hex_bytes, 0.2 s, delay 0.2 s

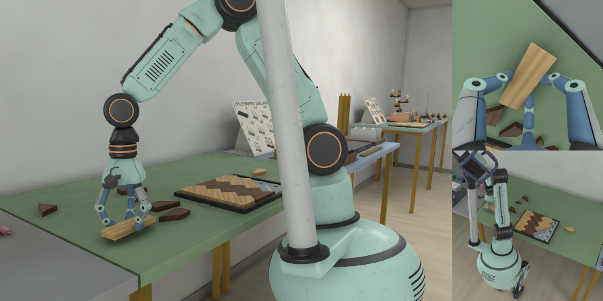R -219 300 776, 2 100 -1, -86 3 51, 47, tips 0 -35 147, 24 17 145, -24 18 145. Base. Camera 1130, 0 17 99, 100 -2 0

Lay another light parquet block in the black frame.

60F8B37C37E6803A5DC74800800800800800800800800800800800800
